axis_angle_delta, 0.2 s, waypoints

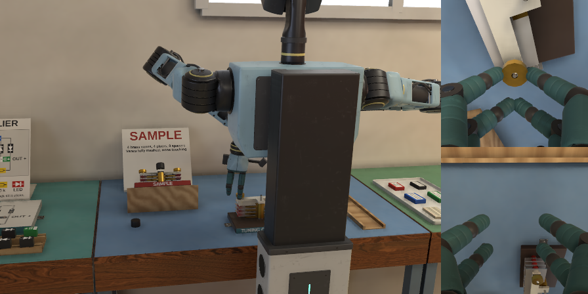R 344 -241 158, 0 9 -100, -100 -1 0, 50, tips 18 -33 131, 19 33 131, -19 33 131, -19 -33 131. L 295 85 99, 3 8 -100, -96 30 0, 20, tips 18 18 131, 19 -18 131, -19 -6 127, -19 6 127. Base. Camera -1187 434 666, 95 -19 -26, -19 -98 2

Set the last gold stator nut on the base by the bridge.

right position: 0.0 0.0 0.0; gripper: 5.0; index: 0.0 0.0 0.0; middle: 0.0 0.0 0.0; ring: 0.0 0.0 0.0
left position: 0.9 -0.6 0.0; rotation: 0.01 0.00 -1.00 38.0; gripper: 0.5; thumb: 0.0 -1.5 -0.5; index: 0.0 2.5 -1.2; middle: 0.0 0.9 -0.5; ring: 0.0 -0.9 -0.5
base: 0.0 0.0 0.0
